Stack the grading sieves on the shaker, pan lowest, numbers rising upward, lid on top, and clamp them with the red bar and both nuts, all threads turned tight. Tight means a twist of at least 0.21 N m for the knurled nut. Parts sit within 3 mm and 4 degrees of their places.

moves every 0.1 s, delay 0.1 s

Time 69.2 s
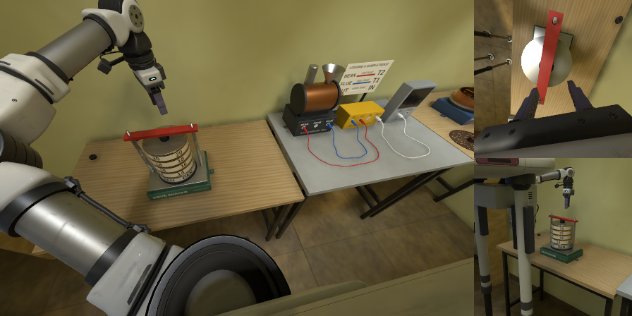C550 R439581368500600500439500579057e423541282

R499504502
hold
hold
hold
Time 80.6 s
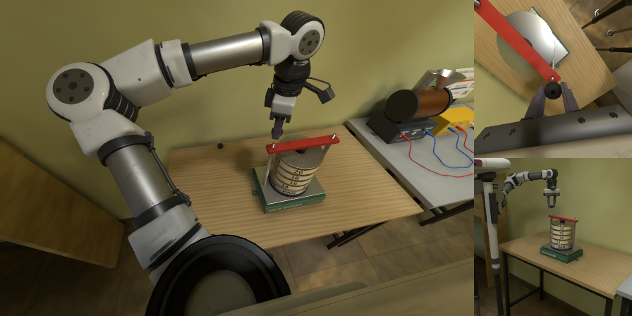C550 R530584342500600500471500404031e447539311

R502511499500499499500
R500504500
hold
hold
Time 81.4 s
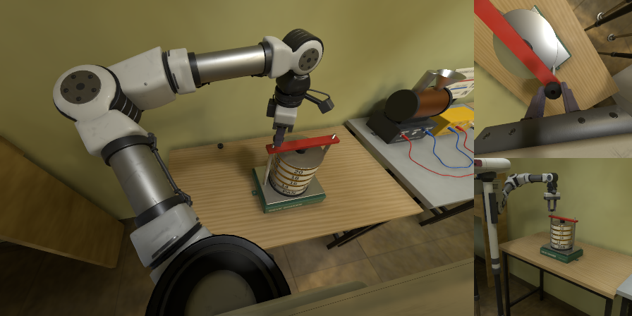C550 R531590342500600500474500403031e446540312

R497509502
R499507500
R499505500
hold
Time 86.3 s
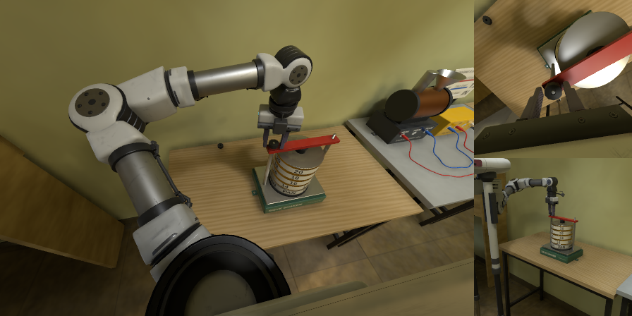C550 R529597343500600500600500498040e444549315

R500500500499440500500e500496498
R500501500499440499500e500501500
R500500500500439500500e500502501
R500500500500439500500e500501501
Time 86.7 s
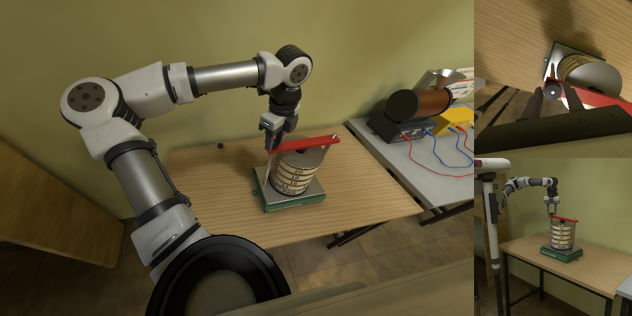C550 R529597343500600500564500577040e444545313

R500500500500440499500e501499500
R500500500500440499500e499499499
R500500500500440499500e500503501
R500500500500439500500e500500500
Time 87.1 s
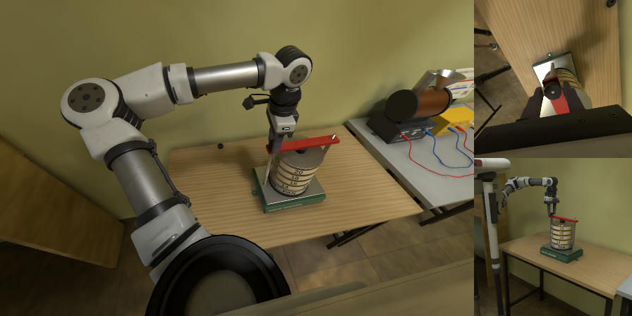C550 R529597343500600500481500598040e444546313

R500500500500439500500e500500500
R500500500500440499500e501497499
R500500500500440499500e500502501
R500500500499439500500e500497499
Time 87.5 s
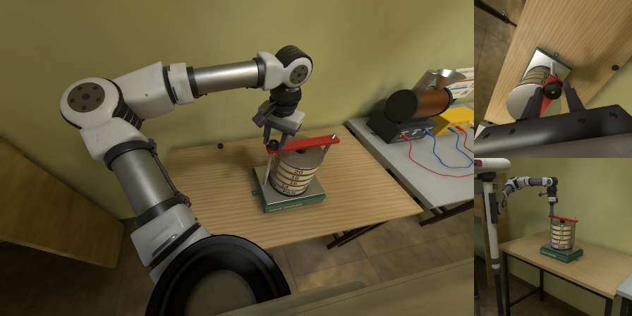C550 R529597343500600500412500547040e444545313

R500500500499439499500e500501500
R500500500500440500500e500500500
R500500500500440500500e500502501
R500500500500440500500e499503501
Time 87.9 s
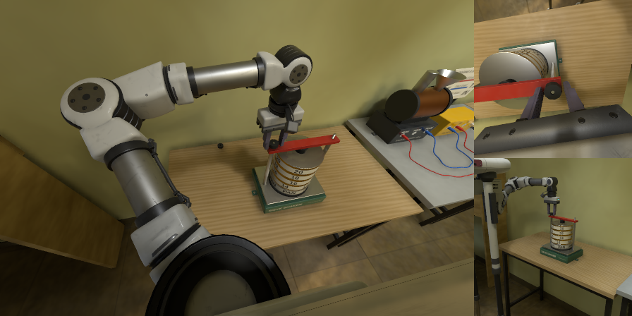C550 R529597343500600500408500461040e444545313

R500500500500439499500e500500500
R500500500500443500460
R500500500500464500500
hold
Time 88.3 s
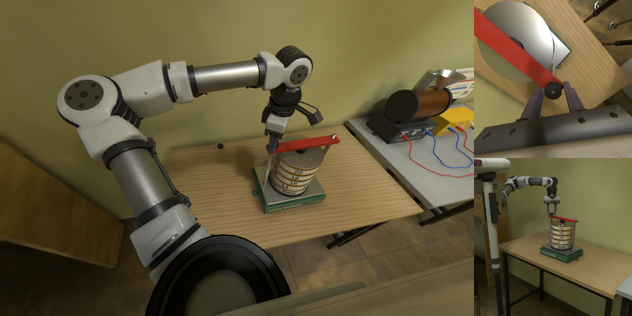C550 R529597343500600500467500406040e445544313

hold
hold
R500500500500500500500
R500500500500504500500
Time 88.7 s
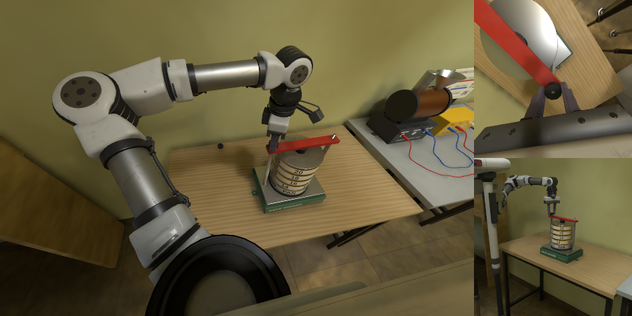C550 R529597343500600500471500404031e445542312

R500500500500525500500e500513506
R500500500500547500500
R500500500500558500500
R500500500500560501500e501525511
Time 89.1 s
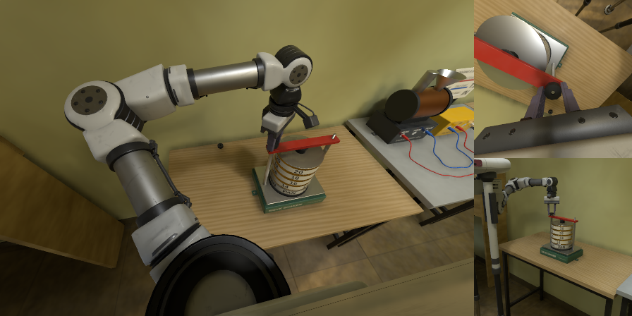C550 R529597343500600500432500427031e444547314

R500499500500561501500
R500500500500561501500e500507503
R500499500501561501500
R500500500501561501500e500497499
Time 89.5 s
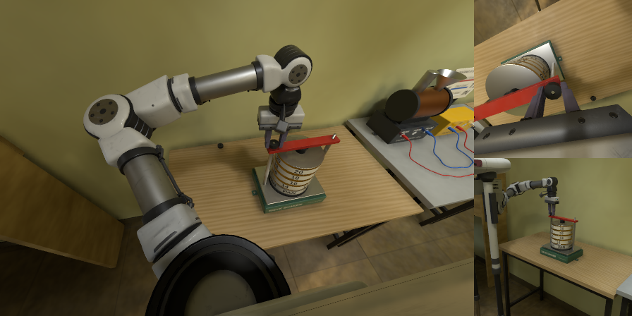C550 R529597343500600500400500508031e444555317

R500500500501561501500e500499500
R500500500501561501500e500494498
R500500500501561501500
R500500500501561501500e501499500
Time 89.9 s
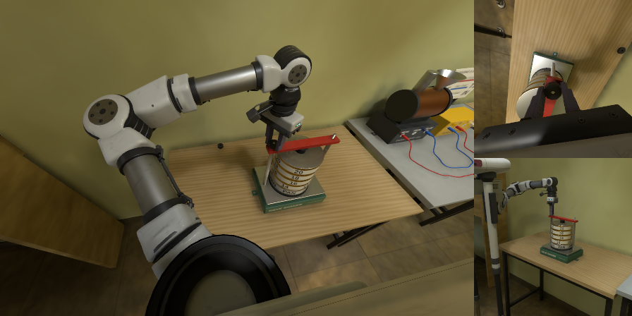C550 R529597343501600499444501583031e444555317

R500500500501561501500e500498500
R500500500501561501500e500496499
R500500501502561501500e500499500
R500500501502561500500e499497498
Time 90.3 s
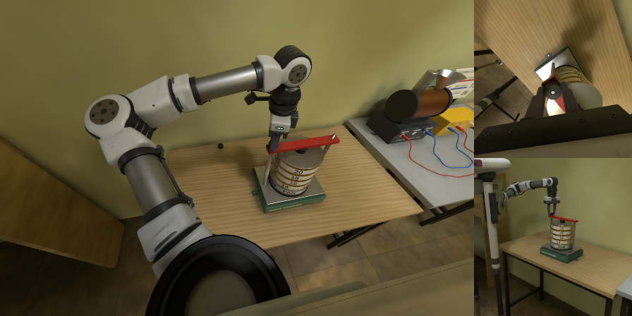C550 R529597343500600499530501596031e444555317

R500500501501561500500e499499499
R500500501501560500500e498503500
R500500501501560500500e499501500
R500500501501561500500e499501500
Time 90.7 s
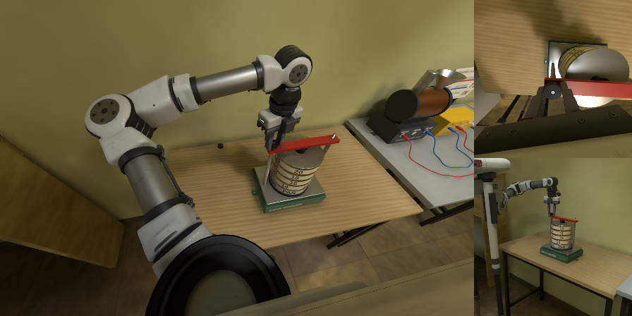C550 R529597343500600499593501537031e445555317

R500500501501561500500e499499499
R500499501501561500500e499505501
R500500501501561500500e499499499
R500499501501557499500
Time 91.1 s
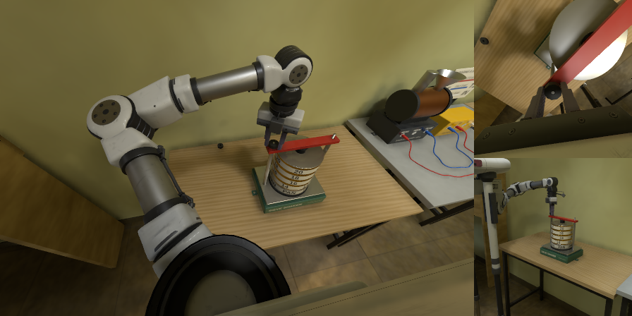C550 R529597343499600499587500450031e445556318

R500499501501536499500e499503500
hold
R500499500501502500500
hold
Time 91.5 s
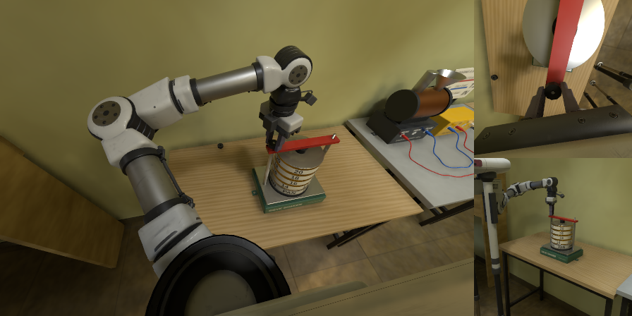C550 R529597343500600500558500419031e445556318

R500499501500500500510
hold
hold
hold
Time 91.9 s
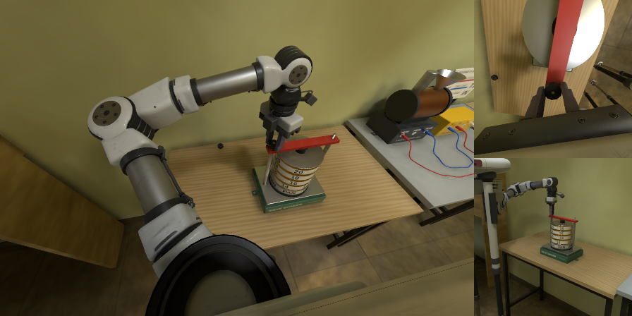C550 R529597343500600500558500418038e445556318

R500500499500496500500
R500500499500475499500
R500501500500452499500
R500501500500441500500
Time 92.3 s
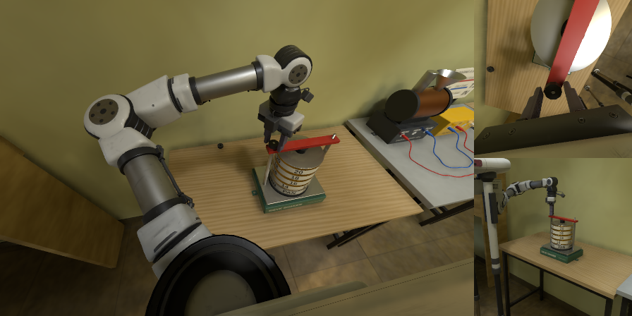C550 R529597343500600500576500435041e444555317

R500500500500440500500
R500500500500440500500e500482492
R500500500500439499500e500491496
R500500500500439499500e499497498
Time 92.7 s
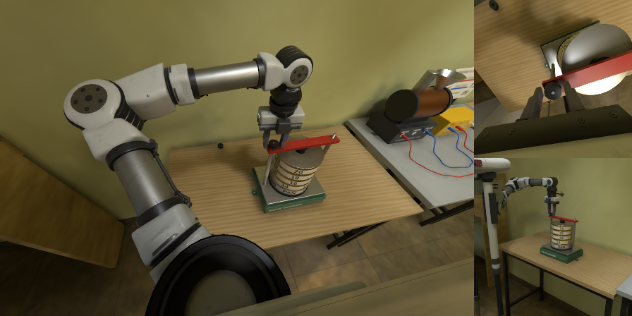C550 R529597343500600500598500518041e444546314

R500500500499439499500e499499499
R500500500499439499500e500503501
R500500500500439500500e500499500
R500500500500440500500e500500500
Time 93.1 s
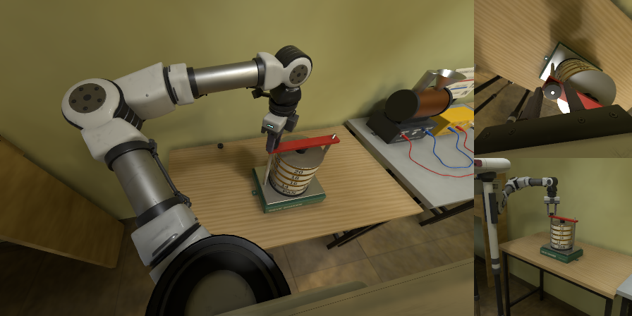C550 R529597343500600500547500588041e444546313

R500500500500440499500e500498499
R500500500500439499500e499504501
R499500500500439500500e500497499
R500500500500439500500e500500500
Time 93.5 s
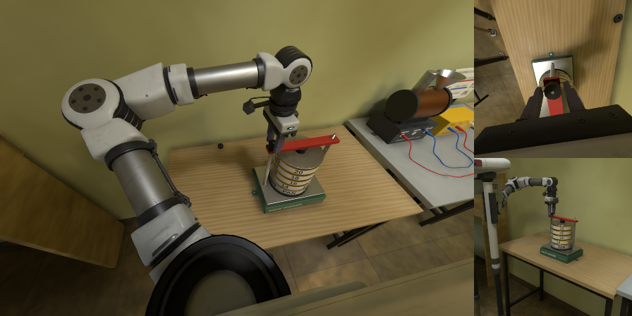C550 R529597343500600500461500592041e444546313

R500499500500439499500e501500500
R500500500500440499500e499502500
R500500500500440499500e500503501
R500500499499439500500e500500500
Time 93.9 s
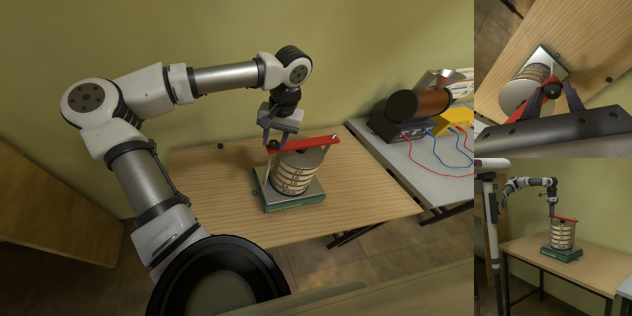C550 R529597343500600500404500527041e444545313

R500500500499439500500e500499500
R500500500500439500500e500497499
R500500500500439499500e500503501
R500500500500439499500e500498499
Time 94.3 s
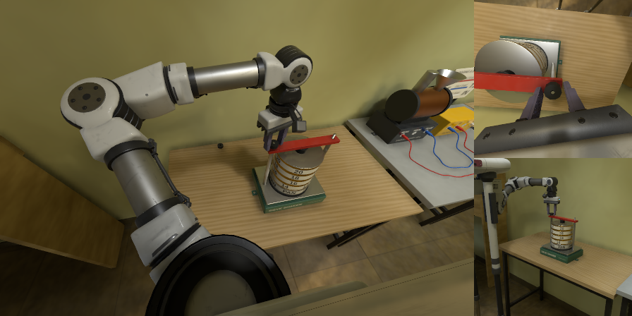C550 R529597343500600500419500442041e444545313

R500500500500444500460
R500500500500464500500
hold
hold
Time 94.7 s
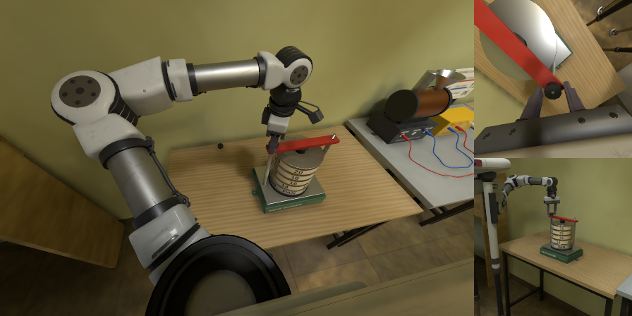C550 R529597343500600500471500404041e445542312

hold
hold
R500500500500504500500
R500500500500525500500
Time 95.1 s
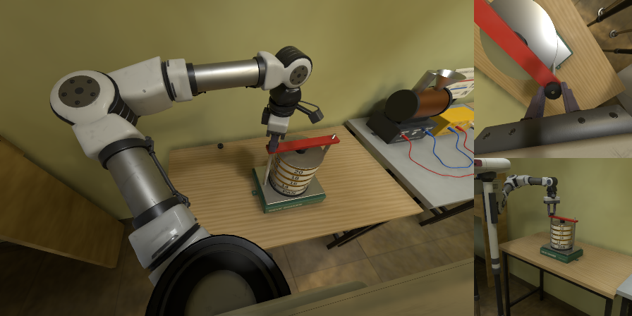C550 R529597343500600500471500404031e445542312

R500500500500547501500e499521510
R500500500500558501500
R500500500500560501500
R500500500500561501500
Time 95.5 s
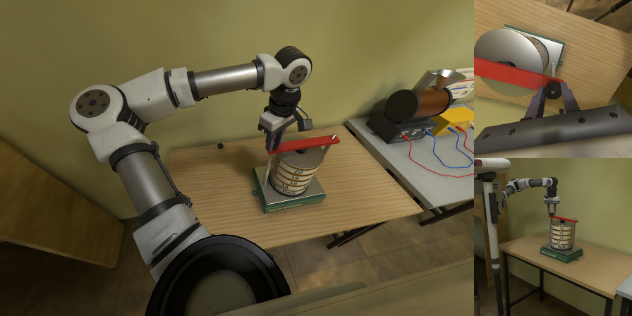C550 R529597343500600500417500444031e444549315

R500500500501561501500e501513505
R500500500501561501500e502506503
R500500500501561501500e500499500
R500500500500561501500e500499500
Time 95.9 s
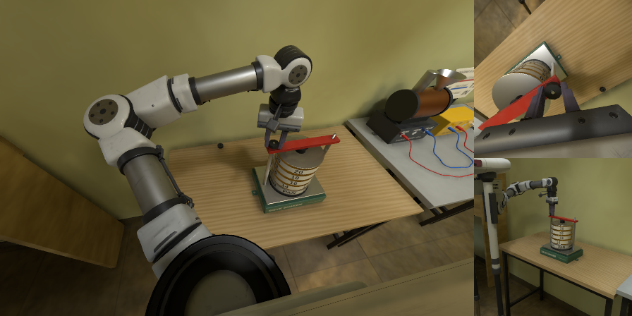C550 R529597343500600500402500519031e444555317

R500500500500561501500e500502501
R500500500501561501500e500499500
R499500500501561501500e500499500
R499500500501561501500e500497499
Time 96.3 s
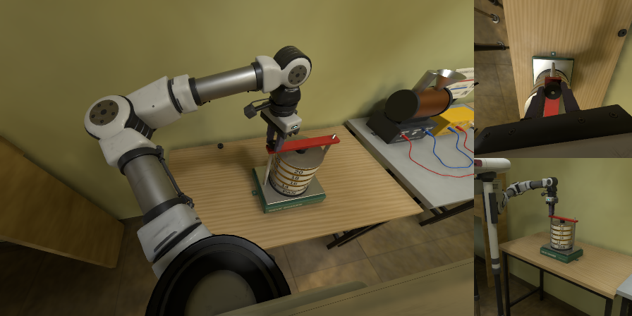C550 R529598343501600499464501593031e444556317

R499500500501561501500e501499500
R500500501502560501500e500497499
R500500501502560500500
R500500501502561500500e499499499
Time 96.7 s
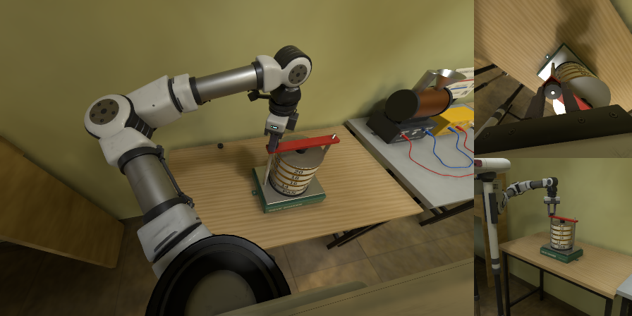C550 R529597343500600499550501587031e445555317

R500500501502561500500e499499499
R500500501502561500500e498495497
R500500501501561500500e499502500
R500500501501561500500e499499499
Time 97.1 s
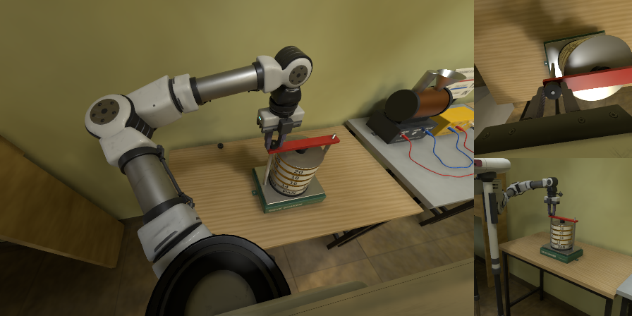C550 R529597343500600499599501515031e445555317

R500500501501561500500e499502500
R500500501501561500500
R500500501501557500500
R500500501501536500500
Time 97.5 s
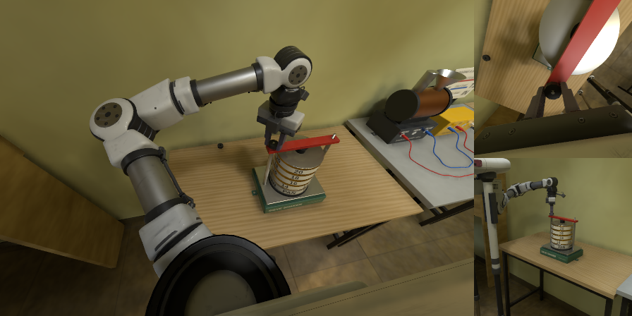C550 R529598343500600499574500432031e445557318

hold
R500500501501502500500
hold
hold
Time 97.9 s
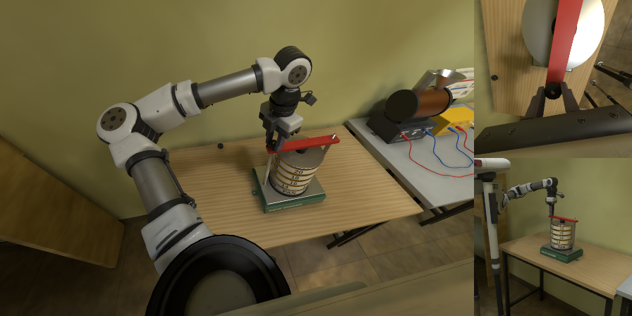C550 R529598343500600499557500418031e445561319

R500500501501499500510
hold
hold
hold
R500500499500496500500
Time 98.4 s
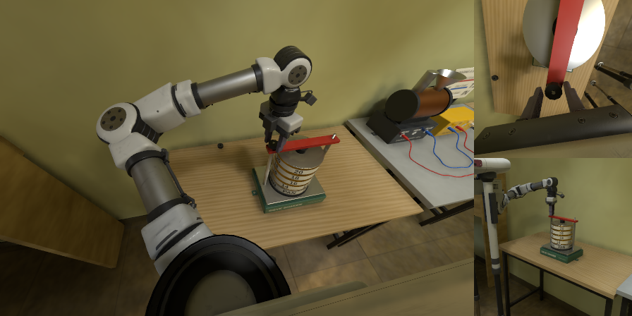C550 R529598343500600500558500418041e445561319

R500500499500475500500
R500500500500453500500
R500500500500442499500e497478491
R500500500500440499500
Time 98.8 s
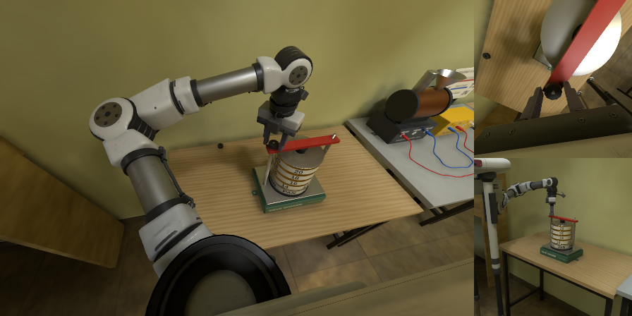C550 R529598343500600500588500452041e445557318

R500500500500439499500
R500500500500439499500
R500500500499439499500e500487494
R500499500499440500500e501492497
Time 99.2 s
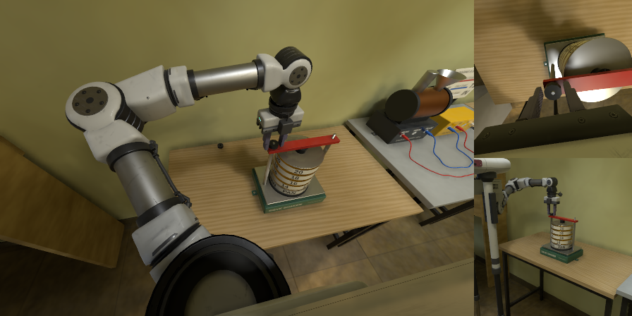C550 R529598343500600501592500539041e444547314

R500500500499440500500e500499500
R500500500500439499500e500498499
R500500500500439499500e499503501
R500500500500439500500e500498499
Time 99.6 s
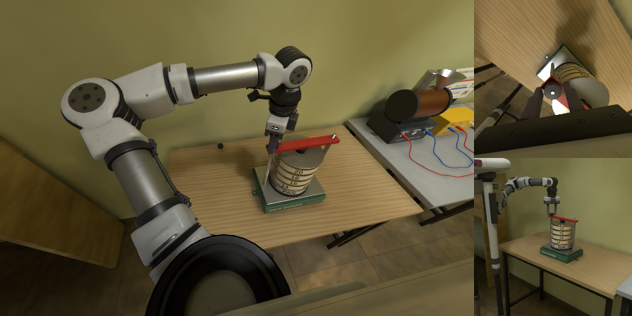C550 R529598343500600500527500596041e444546313

R500500500500440500500e500501500
R500500500500440500500e499501500
R500500500500439499500e499503501
R500500500500439499500e500498499
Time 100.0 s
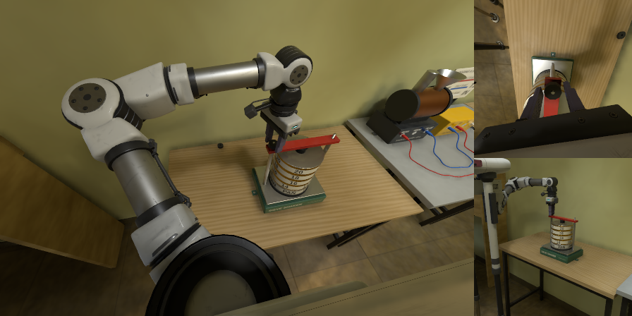C550 R529597343500600500442500582041e444546313

R500500500500439499500e500499499
R500500500500439500500e500502501
R500500500499440500500e501500501
R500500500499440499500e500499500
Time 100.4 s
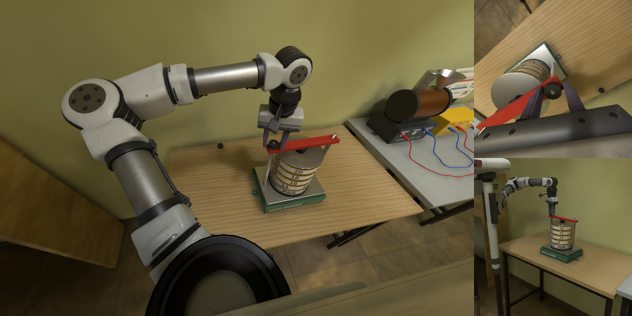C550 R529597343500600500400500506041e444546313

R500500500500439499500e501497499
R500500500500439500500e500503501
R500500500500439500500e501498499
R500500500500444500460
